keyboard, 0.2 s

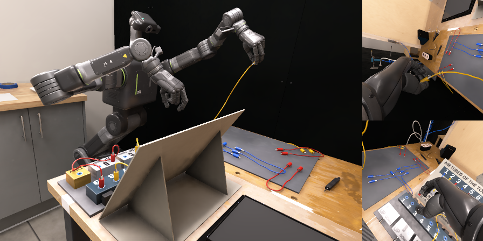R -11 204 781, 8 96 25, 95 0 -32, 34, tips 15 23 124, 23 71 125, 6 72 125, -10 40 66, -22 39 59. L 342 27 1025, 46 87 18, -39 2 92, 9, tips 15 -33 124, 24 -57 125, 6 -57 125, -10 -43 56, -22 -42 51. Base. Camera 1292, 3 32 95, 100 -8 0

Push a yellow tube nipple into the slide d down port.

L> d2 r31 s6 i1 e2 l1 x9
